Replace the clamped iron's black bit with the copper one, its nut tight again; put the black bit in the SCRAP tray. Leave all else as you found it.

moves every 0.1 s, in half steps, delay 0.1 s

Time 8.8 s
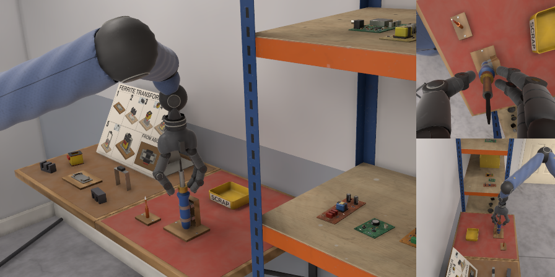C520 R471667603500600500594500534042t500467677i515531678m485531678e458547501

Rt500505500i500495500m500495500
Rt500505500i500495500m500495500
Rt500505500i500495500m500495500
Rt500505500i500495500m500495500
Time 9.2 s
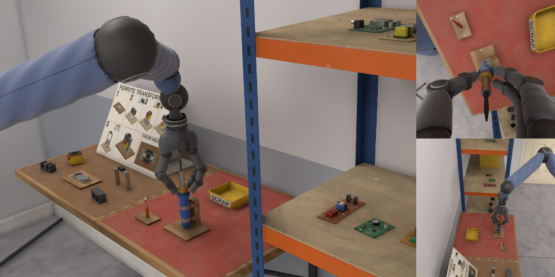C520 R472667602500600500594500533028t500474677i515525678m485525678e458547501

Rt500505500i500495500m500495500
Rt500499500i500495500m500495500
Rt500499500i500495500m500495500
Ri500495500m500495500
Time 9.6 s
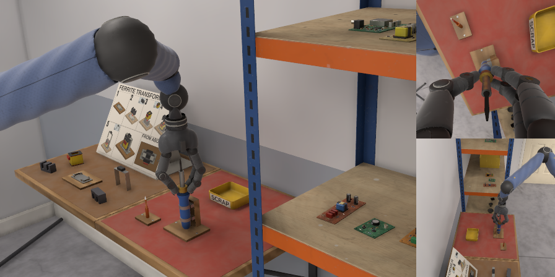C520 R472667602500600500594500533020t500476677i515519678m485519678e458547501

Ri500495500m500501500
Rt500501500i500499500m500499500
Rt500512496i500493497m500491497
Rt500522491i500485493m500483493
R498498500500498500500t500523490i500483493m500482493
R498496500500486500500i500483493
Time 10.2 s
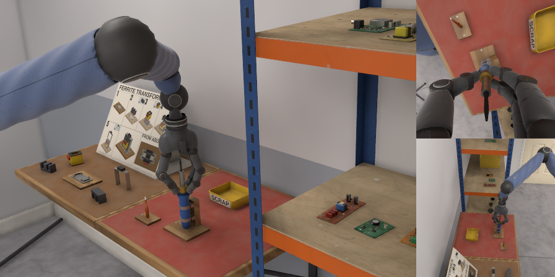C520 R472667602500600500594500533016t500478676i515516678m485517678e458547501

R498496502500474498500
R498496502500464498500e498494502
R498496502498456500500
R498496502498446500500t500523490i500482493m500483493
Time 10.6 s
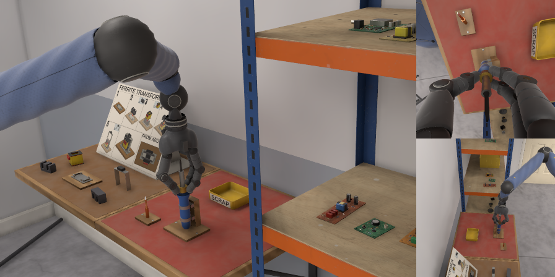C520 R472667602500600500587500550014t500479676i515515677m485515677e458546501

R498496502500436500500t500522490i500483493m500484493e498494500
R498496500500424500500t500525489i500481492m500482492
R498496502500412498500t500529486i500478490m500479490e495488503
R498496502500406498500t500530485i500476489m500477490
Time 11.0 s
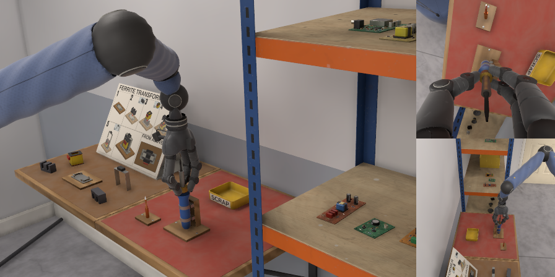C520 R472667602500600500553500585014t500479676i515515677m485515677e457544502

R498496502500404500500e497488505
R498496502498404500500t500530485
R496496501498404498500e494484507
R496496501500404498500
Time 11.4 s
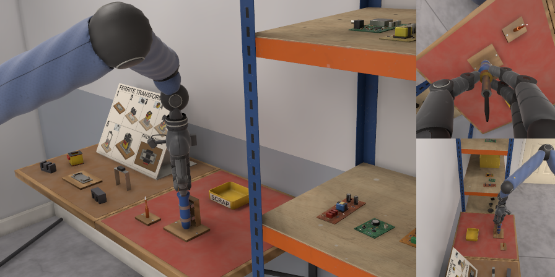C520 R472667602500600500491500600013t500479676i515515677m485514677e456540503

R496496501500404500500e495488505
R496496501498404500500
R496496501498404498500e496484509
R496496501500404498500
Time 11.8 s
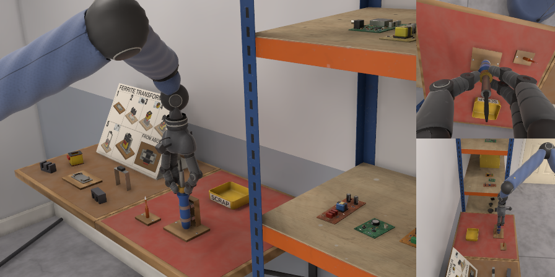C520 R472667602500600500420500561013t500479676i515515677m485514677e455536505

R496496501500404500500e494486507
R496496499498404500500
R496496499498404498500e494484509
R496496499500404498500
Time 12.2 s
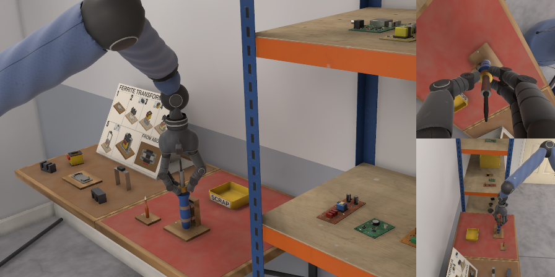C520 R472667602500600500400500491013t500479676i515515677m485514677e453532507

R496496499500406500500e492482507
R496496499500406500500
R496496499498404498500
R496496499500404498500e492482510
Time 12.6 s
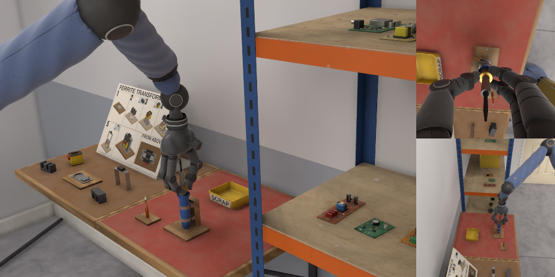C520 R472667602499600500432500427013t500479676i515515677m485514677e451528509

R496496499500404500500
R496496499500404498500
R496496499500404498500e491482512
R498496500500404500500
